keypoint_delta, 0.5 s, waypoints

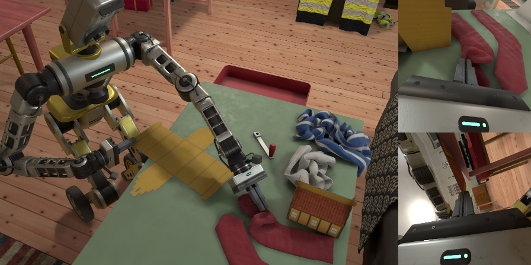R -247 942 952, 75 1 66, -10 99 9, 1. L 203 923 648, 47 48 -74, -84 0 -54, 3. Base. Camera 1663, 0 68 73, 100 0 0

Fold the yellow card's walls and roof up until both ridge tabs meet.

R500500500500505500500496499 L498503496503488494510489500 B500500500
